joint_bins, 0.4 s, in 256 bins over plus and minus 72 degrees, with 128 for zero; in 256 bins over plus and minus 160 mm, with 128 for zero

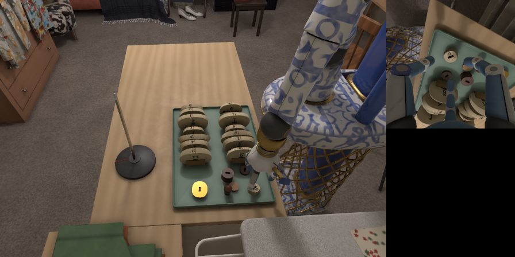R joints -56 34 -7 126 12 20 46, 294 272 85, 0 -1 -100, 99 -13 0, 64, tips 0 -44 147, 33 19 147, -33 19 147. Torso joints 591. Base. Camera 524 681 803, -4 -66 -75, -100 7 0

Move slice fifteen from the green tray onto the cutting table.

128 132 129 127 129 125 129 95 128 130 128 128 128 128 128 127 128 128 128 128 128
